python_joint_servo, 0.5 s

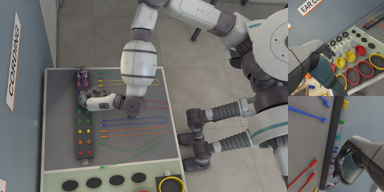R joints 141 20 -126 110 -152 96 -126, 808 -106 43, 41 -82 -39, 90 43 5, 0, tips 22 49 133, 27 68 136, 9 56 79. L joints 4 69 77 133 89 -100 22, 434 518 253, 0 0 -100, -100 0 0, 119, tips 21 14 152, 30 -130 154, 6 -130 154. Torso joints 281. Base. Camera 805 437 1068, -22 -44 -87, -98 11 19
right.servo_j([2.463, 0.343, -2.204, 1.926, -2.646, 1.680, -2.192])
right.gripper.move(0.000)
right.move_thumb(0.022, 0.049, 0.133)
right.move_index(0.027, 0.068, 0.136)
right.move_middle(0.009, 0.056, 0.079)
left.servo_j([0.075, 1.200, 1.336, 2.315, 1.550, -1.742, 0.387])
left.gripper.move(0.119)
left.move_thumb(0.021, 0.014, 0.152)
left.move_index(0.030, -0.130, 0.154)
left.move_middle(0.006, -0.130, 0.154)
torso.move(0.281)
base.move(0.000, 0.000, 0.000)

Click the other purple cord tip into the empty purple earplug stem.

right.servo_j([2.469, 0.343, -2.203, 1.930, -2.639, 1.678, -2.198])
right.move_thumb(0.022, 0.046, 0.133)
right.move_index(0.027, 0.070, 0.136)
left.servo_j([0.076, 1.201, 1.337, 2.315, 1.550, -1.743, 0.387])
